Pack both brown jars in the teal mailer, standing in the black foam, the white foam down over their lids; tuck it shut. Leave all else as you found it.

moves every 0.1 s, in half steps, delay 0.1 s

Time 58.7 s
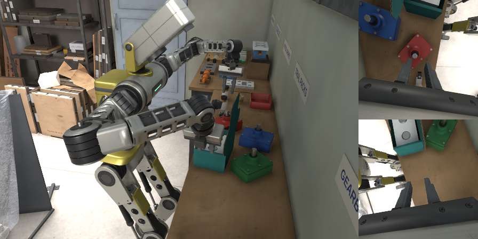C529 R523629430517588544593500464029e448589378 L560631555495599487407500536030e522593619

hold
B496500501
B485500505
B469500510
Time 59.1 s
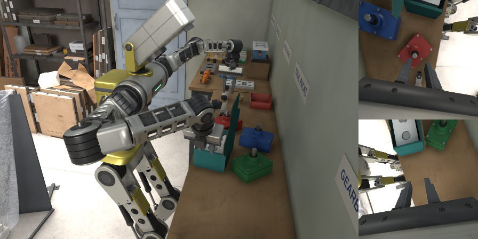C529 R522629431516588544594501465029e447589378 L558632556494599487406499535030e519593620

B455499515
B447499518
B445499518
B449499517
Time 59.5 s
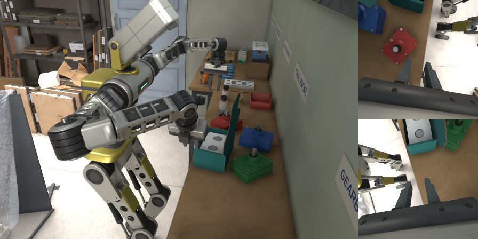C529 R507629439514588545595500469029e432589384 L537631565495599487405500531030e492593628

B457499514
B471500510
B487500505
hold
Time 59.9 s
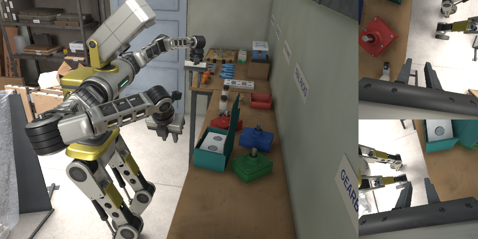C529 R492629446513588545596500473029e423589386 L518631573496599487404500528030e475593633

hold
hold
hold
hold
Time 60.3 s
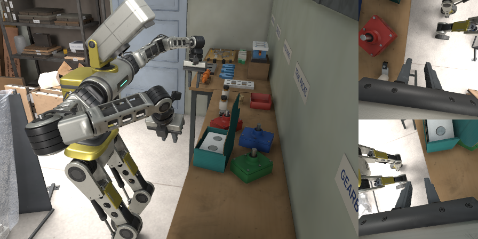C529 R493629445513588546596500473029e423589386 L519631572496599487404500528030e475593633

hold
R519502504 L513500487
R545504506500502500500 L528500473500502500500
R576506509500506500500 L551502455
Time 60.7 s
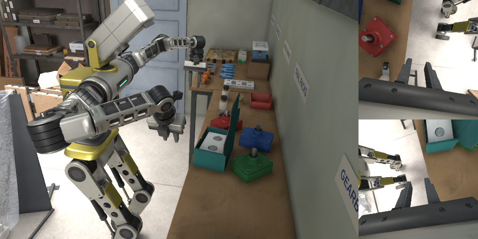C529 R500630446513588545596501471029e427587387 L523632568496599487404499528030e479591630

R598506514500506500500 L568502439500504500500
R613508516500506500500e596462539 L578502428500504500500
R619510517500508500500 L580502423500504500500
R615508516500508500500 L580500423500504498500e566480414
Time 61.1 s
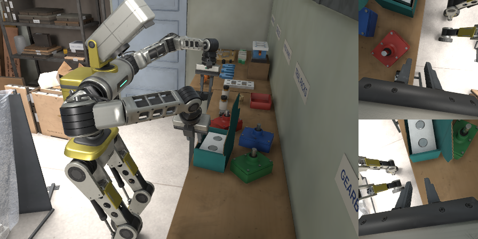C529 R521631449514588545594501467029e448580395 L538632555495599487405499531030e494587616

R607508516500508498500 L582500423500504498500e560484408
R583506511500506498500 L582500423e557492400
R557504507 L582502423500504498500e549498394
R530500503500502498500 L579500428500504498500
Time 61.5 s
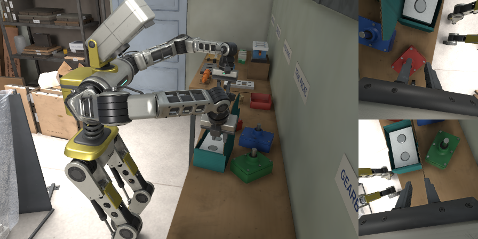C529 R540633452516588544593501464029e463580405 L556632538494599487406499534030e507585594

L573500433500504498500
L555500448
L537500466
L519500485
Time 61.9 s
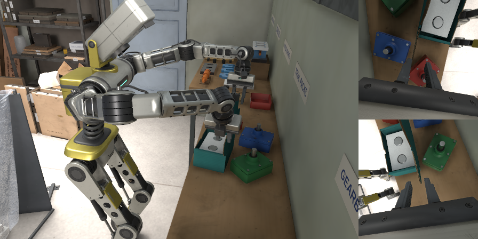C529 R541633452517588544593500463029e463580405 L569632526494599487406499535030e511587572

L507500496500500500500
hold
hold
hold
hold
